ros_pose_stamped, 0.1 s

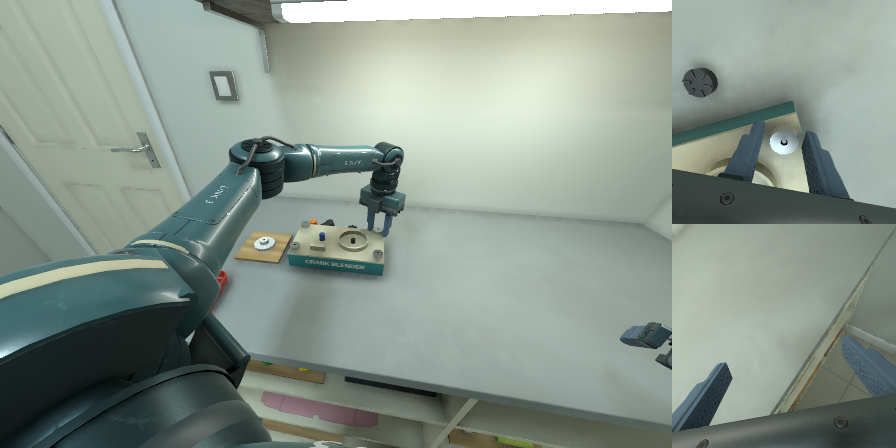R 450 -204 153, 69 -18 -70, -26 -96 -1, 110. L 592 293 66, 0 0 -100, 0 -100 0, 38. Base. Head 39 34. Camera 99 55 440, 65 52 -56, 62 -78 0
right_pose: {position: {x: 0.4503, y: -0.2036, z: 0.1535}, orientation: {x: 0.914, y: -0.125, z: 0.382, w: 0.045}}
right_gripper: {position: 0.1100}
left_pose: {position: {x: 0.5917, y: 0.2925, z: 0.0660}, orientation: {x: 1.000, y: 0.000, z: 0.001, w: 0.002}}
left_gripper: {position: 0.0384}
base: {forward: 0.0000, left: 0.0000, turn_left: 0.000}
head: {pan: 0.673, tilt: 0.589}

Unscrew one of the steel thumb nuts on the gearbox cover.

right_pose: {position: {x: 0.4503, y: -0.2035, z: 0.1534}, orientation: {x: 0.914, y: -0.125, z: 0.382, w: 0.045}}
left_pose: {position: {x: 0.5916, y: 0.2927, z: 0.0669}, orientation: {x: 1.000, y: 0.000, z: 0.004, w: 0.005}}
left_gripper: {position: 0.0004}
base: {forward: -0.0001, left: 0.0000, turn_left: 0.000}
head: {pan: 0.671, tilt: 0.588}
